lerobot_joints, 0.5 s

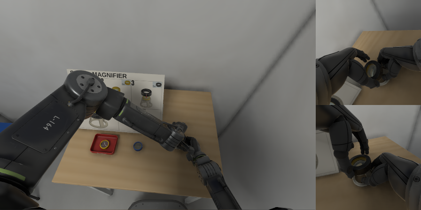R joints -21 11 -15 99 0 -16 68, 409 -109 13, 39 66 -64, 86 -50 0, 11, tips 12 22 105, 12 56 105, 5 36 63, -8 34 55, -17 33 50. L joints 76 -1 -129 92 24 -53 106, 420 -100 59, 1 -1 -100, -89 46 -1, 67, tips 12 0 104, 20 -79 106, 5 -79 105, -8 -34 55, -18 -33 50. Torso joints 849. Base. Head 0 54. Camera 126 -1 710, 59 0 -81, 0 -100 0
{"right_j1.pos": -21.1, "right_j2.pos": 10.6, "right_j3.pos": -14.8, "right_j4.pos": 98.9, "right_j5.pos": -0.1, "right_j6.pos": -16.4, "right_j7.pos": 68.2, "right_grip.pos": 14, "right_thumb_x.pos": 12.3, "right_thumb_y.pos": 22.4, "right_thumb_z.pos": 104.9, "right_index_x.pos": 12.4, "right_index_y.pos": 55.9, "right_index_z.pos": 105.1, "right_middle_x.pos": 5.1, "right_middle_y.pos": 36.3, "right_middle_z.pos": 62.9, "right_ring_x.pos": -8.3, "right_ring_y.pos": 34.2, "right_ring_z.pos": 55.5, "right_little_x.pos": -17.2, "right_little_y.pos": 33.3, "right_little_z.pos": 50.0, "left_j1.pos": 76.4, "left_j2.pos": -0.7, "left_j3.pos": -129.3, "left_j4.pos": 91.8, "left_j5.pos": 23.7, "left_j6.pos": -53.3, "left_j7.pos": 105.8, "left_grip.pos": 83, "left_thumb_x.pos": 12.2, "left_thumb_y.pos": 0.4, "left_thumb_z.pos": 104.3, "left_index_x.pos": 19.6, "left_index_y.pos": -78.8, "left_index_z.pos": 105.7, "left_middle_x.pos": 5.1, "left_middle_y.pos": -79.1, "left_middle_z.pos": 105.5, "left_ring_x.pos": -8.1, "left_ring_y.pos": -33.9, "left_ring_z.pos": 55.4, "left_little_x.pos": -18.0, "left_little_y.pos": -32.6, "left_little_z.pos": 49.7, "t1.pos": 849.2, "forward.pos": 0.0, "left.pos": 0.0, "turn_left.pos": 0.0, "pan.pos": 0.0, "tilt.pos": 54.0}

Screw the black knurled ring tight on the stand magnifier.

{"right_j1.pos": -21.0, "right_j2.pos": 10.6, "right_j3.pos": -14.9, "right_j4.pos": 98.6, "right_j5.pos": 0.0, "right_j6.pos": -16.2, "right_j7.pos": 68.2, "right_grip.pos": 14, "right_thumb_x.pos": 12.5, "right_thumb_y.pos": 22.6, "right_thumb_z.pos": 104.9, "right_index_x.pos": 12.3, "right_index_y.pos": 55.8, "right_index_z.pos": 105.7, "right_middle_x.pos": 5.0, "right_middle_y.pos": 36.4, "right_middle_z.pos": 63.2, "right_ring_x.pos": -8.4, "right_ring_y.pos": 34.2, "right_ring_z.pos": 55.4, "right_little_x.pos": -18.3, "right_little_y.pos": 32.1, "right_little_z.pos": 50.1, "left_j1.pos": 63.4, "left_j2.pos": -1.4, "left_j3.pos": -114.9, "left_j4.pos": 86.4, "left_j5.pos": 25.2, "left_j6.pos": -78.5, "left_j7.pos": 113.1, "left_grip.pos": 56, "left_thumb_x.pos": 12.2, "left_thumb_y.pos": -12.9, "left_thumb_z.pos": 104.3, "left_index_x.pos": 19.6, "left_index_y.pos": -68.8, "left_index_z.pos": 105.7, "left_middle_x.pos": 5.1, "left_middle_y.pos": -67.0, "left_middle_z.pos": 105.5, "left_ring_x.pos": -8.1, "left_ring_y.pos": -33.9, "left_ring_z.pos": 54.9, "left_little_x.pos": -17.8, "left_little_y.pos": -32.6, "left_little_z.pos": 49.7, "t1.pos": 849.6, "forward.pos": 0.0, "left.pos": -0.1, "turn_left.pos": 0.0, "pan.pos": 0.0, "tilt.pos": 54.0}
